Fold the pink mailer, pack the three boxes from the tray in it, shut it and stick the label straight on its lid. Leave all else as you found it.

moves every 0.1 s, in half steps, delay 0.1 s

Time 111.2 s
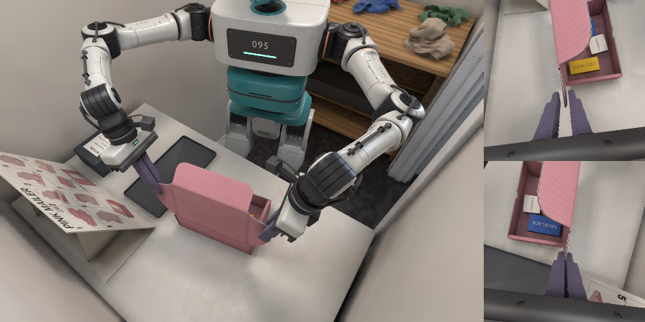C553 R444659345526593475461486409002e402605433 L511660316463593502540514591012e586616367

L500500500500500500497
hold
L500500500500500500497
hold
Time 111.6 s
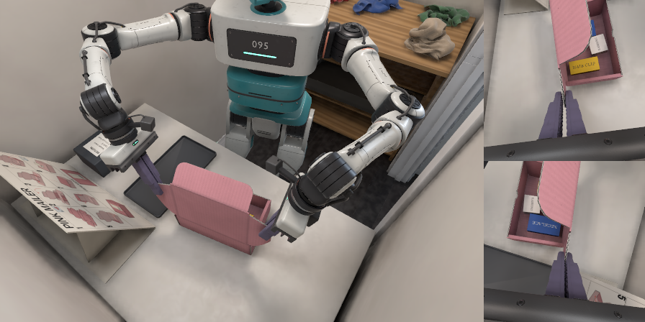C553 R444659345526593475461486409002e402605433 L511660316463593502540514591003e586616367

hold
hold
L500500500500500500497
hold
hold
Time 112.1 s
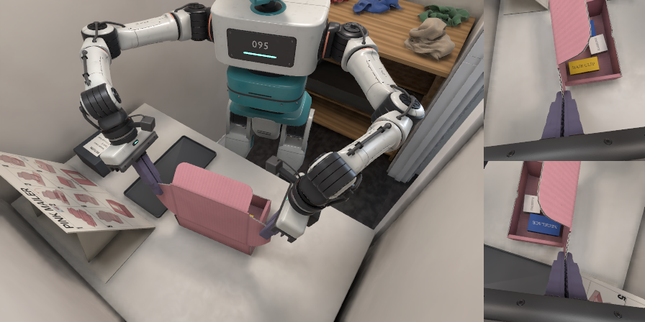C553 R444659345526593475461486409002e402605433 L511660316463593502540514591002e586616367

R502502506497516497500 L503500507499484503505
R506502513494532496500 L504502514498470505500
R509502516492536497500 L505502517497464508500
R510504513492536497500 L504502515499464507500
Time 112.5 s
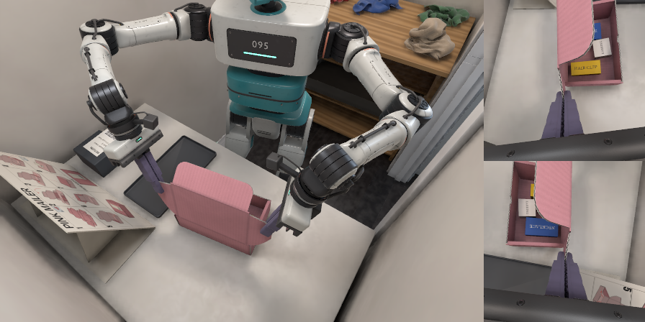C553 R445660347522592467444484419002e399604438 L511660318460591494522516596002e595618368

R510504513493536494500e487492525 L502504514499464507500
R510504513493534494500e492488521 L502504514499464507500e538504512
R512504512493534494500 L503504516499464509500
R513504510493536494500 L500504515501464508500
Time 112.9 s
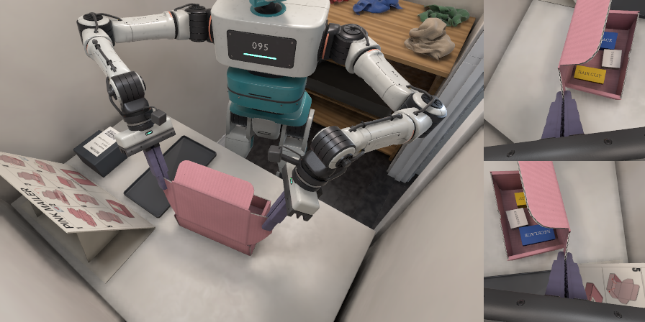C553 R447661350514589456424481437002e396602442 L512661322457588481494519598002e604620371

R511504511493536494500 L498504516501464508500
R513504510493536494500 L498504516499464509500
R513506510492536492500 L498504516499464509500
R514506507492534492500 L497506514501466508500
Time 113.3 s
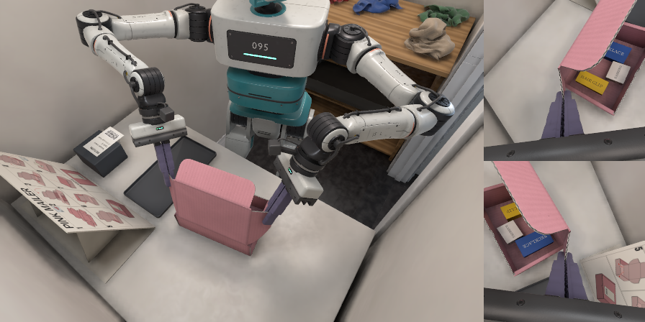C553 R450661352505585448409482462002e396601443 L512662325458585468466518592002e608621373

R514506507492534492500 L495506513502466510500
R513506505492536492500 L495506513502464510500
R515504504492536492500e514490481 L496504515502464510500
R515506504492534492500 L495504513502464510500
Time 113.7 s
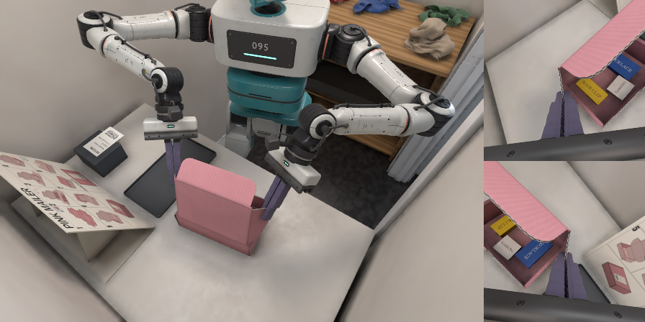C553 R453662353494582443402486489002e399600439 L511663328462582457442514580002e608622373

R515506504492534492500 L494504511500466511500
R512506503492534491500 L492506512500466511500
R512506502490534491500 L492504512501466513500e482500493
R513506501490534491500 L491504510501466513500
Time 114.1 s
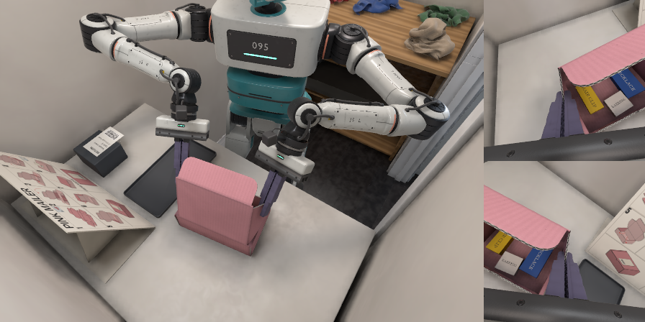C553 R456663354484579441402492515002e403600433 L509664331467578448422508562002e605624372

R513504501492534491500 L491502508503466512500
R513504499492534491500 L491504508504464514500
R512504497492534491500e532496469 L491504508502464514500
R513506499488532492500e532502469 L492504508499468513500
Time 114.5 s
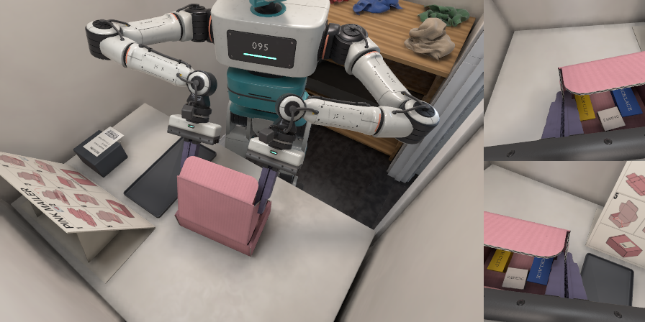C553 R459664354474576441409500541002e410600426 L507664333474576440408499539002e598626369

R509512507480520500500e521508478 L498512512488482514500
R506522513473508507500 L506520515476494515500
R505524517469502513500 L509522516471498514500
R504526515469500513500 L508522514471498513500
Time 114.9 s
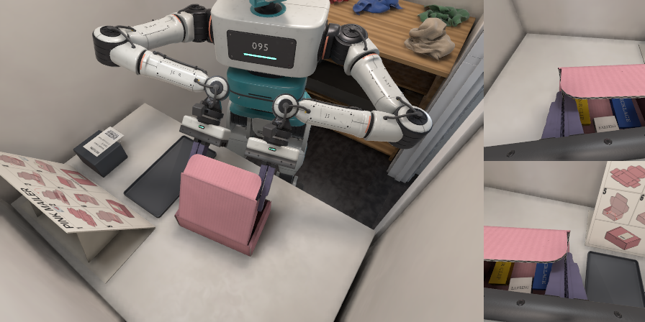C553 R461667356465563430412505548002e415603421 L507668336471562427405494532002e600632371

R504526514471500513500 L507524512472498512500
R503524512472502512500 L507524510474500511500
R503516507483502507500 L505514507485500506500
L501504502
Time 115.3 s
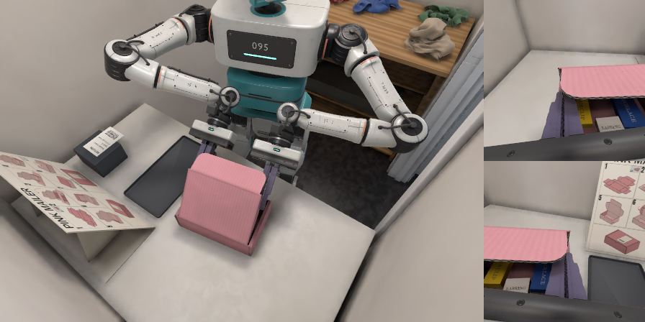C553 R462672358461546420412507547002e420610416 L508672338467545417406493533002e603640374

hold
L500500500501500502500
L500500500
hold
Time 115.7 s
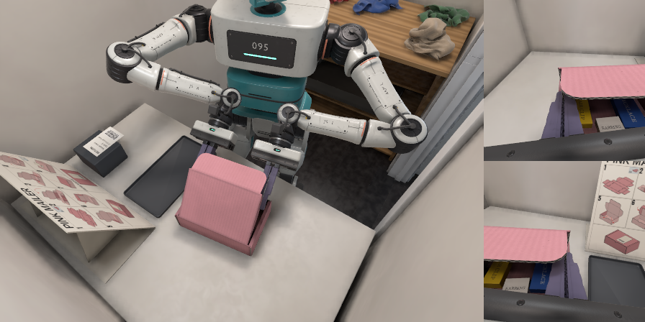C553 R462672358461546420412507547002e420610416 L508672338467545417406493533002e603640374

R498502501499500498520
hold
hold
hold
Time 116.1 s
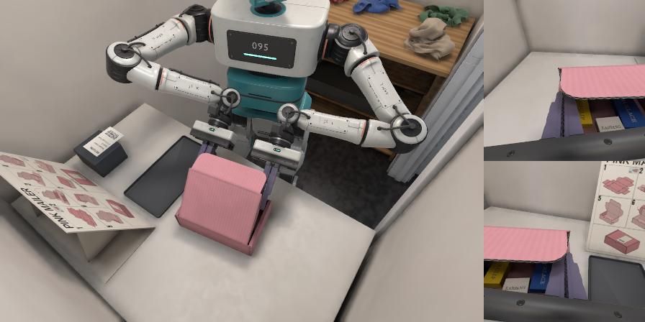C553 R462672359461546420412507547014e420610416 L508672338467545417406492533002e603640374

L500500500500500500500
L500500500
R500498500
R502496504
R505492511e506490498
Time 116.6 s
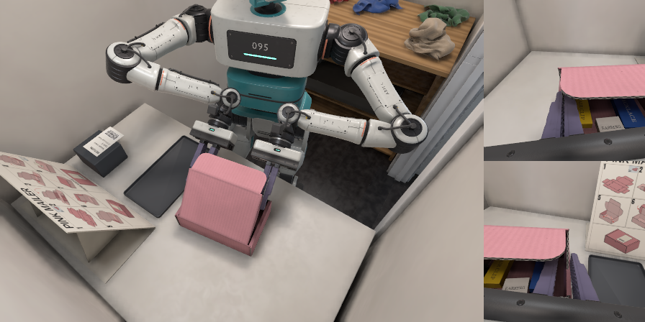C553 R462672359461546420412507547022e420610416 L508672338467546417406493533002e603640374

R514480538e513486494
R517470560504500498500
R485480556515500496500
R449492539525500492500
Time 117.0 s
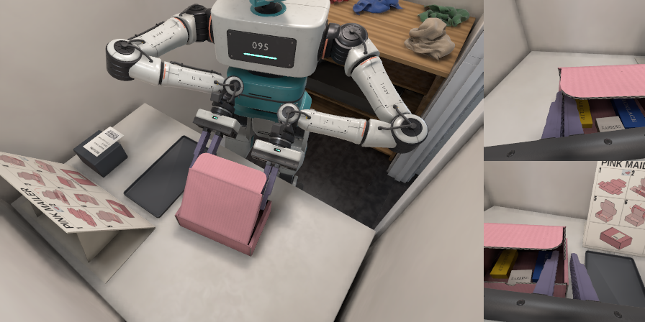C553 R463667369462550422412507547022e418607418 L508672338467545417406493533002e603640374

R451482519530498489500
R474464505531494491500e445454565
R488452497529492492500e465450556
R491448493529492492500
